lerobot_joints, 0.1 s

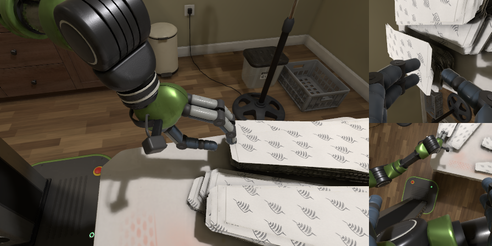R joints 59 83 144 -26 90 -5, 217 -246 1389, 33 19 -92, 31 -95 -9, 126, tips 0 -75 146, 12 74 147, -12 74 147. L joints -48 19 80 -8 -87 33, 555 -195 828, 79 -22 -57, -55 15 -82, 28, tips 0 23 146, 12 -22 147, -12 -22 147. Torso joints 594. Camera 463 -401 1115, 11 66 -75, 99 -17 -1
{"right_j1.pos": 58.5, "right_j2.pos": 82.7, "right_j3.pos": 143.5, "right_j4.pos": -26.2, "right_j5.pos": 90.4, "right_j6.pos": -5.0, "right_grip.pos": 100, "right_thumb_x.pos": 0.0, "right_thumb_y.pos": -74.8, "right_thumb_z.pos": 145.6, "right_index_x.pos": 11.5, "right_index_y.pos": 73.6, "right_index_z.pos": 146.7, "right_middle_x.pos": -11.5, "right_middle_y.pos": 73.6, "right_middle_z.pos": 146.7, "left_j1.pos": -48.3, "left_j2.pos": 19.4, "left_j3.pos": 80.2, "left_j4.pos": -8.2, "left_j5.pos": -86.8, "left_j6.pos": 32.6, "left_grip.pos": 22, "left_thumb_x.pos": 0.0, "left_thumb_y.pos": 23.4, "left_thumb_z.pos": 145.7, "left_index_x.pos": 11.5, "left_index_y.pos": -21.7, "left_index_z.pos": 147.1, "left_middle_x.pos": -11.5, "left_middle_y.pos": -22.0, "left_middle_z.pos": 146.8, "t1.pos": 593.7}

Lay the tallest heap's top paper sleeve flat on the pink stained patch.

{"right_j1.pos": 58.5, "right_j2.pos": 82.7, "right_j3.pos": 143.5, "right_j4.pos": -26.2, "right_j5.pos": 90.4, "right_j6.pos": -5.0, "right_grip.pos": 100, "right_thumb_x.pos": 0.0, "right_thumb_y.pos": -74.8, "right_thumb_z.pos": 145.6, "right_index_x.pos": 11.5, "right_index_y.pos": 73.6, "right_index_z.pos": 146.8, "right_middle_x.pos": -11.5, "right_middle_y.pos": 73.6, "right_middle_z.pos": 146.8, "left_j1.pos": -49.0, "left_j2.pos": 22.5, "left_j3.pos": 74.2, "left_j4.pos": -8.8, "left_j5.pos": -83.6, "left_j6.pos": 33.7, "left_grip.pos": 16, "left_thumb_x.pos": 0.0, "left_thumb_y.pos": 18.9, "left_thumb_z.pos": 145.2, "left_index_x.pos": 11.5, "left_index_y.pos": -17.1, "left_index_z.pos": 146.6, "left_middle_x.pos": -11.5, "left_middle_y.pos": -18.9, "left_middle_z.pos": 146.8, "t1.pos": 593.7}
